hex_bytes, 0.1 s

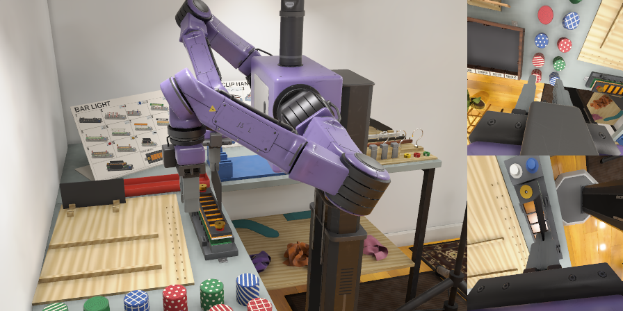R -60 524 1292, -2 100 5, 99 1 17, 2. L -87 407 826, 0 100 0, -24 0 97, 32. Base. Camera 1540, 0 36 93, 100 1 0

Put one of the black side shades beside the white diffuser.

7E78168AA800800800FFD800800800800800800A91800800800
